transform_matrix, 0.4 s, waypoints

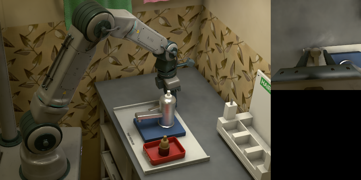R 500 261 884, 17 5 -98, 28 -96 0, 50. Camera 268 -1086 1853, 6 82 -56, 100 -5 3
matrix: 0.946 0.276 0.168 0.500 0.273 -0.961 0.046 0.261 0.174 0.002 -0.985 0.884; gripper: 0.050

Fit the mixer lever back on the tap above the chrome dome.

matrix: 0.946 0.276 0.169 0.502 0.272 -0.961 0.047 0.262 0.176 0.002 -0.984 0.866
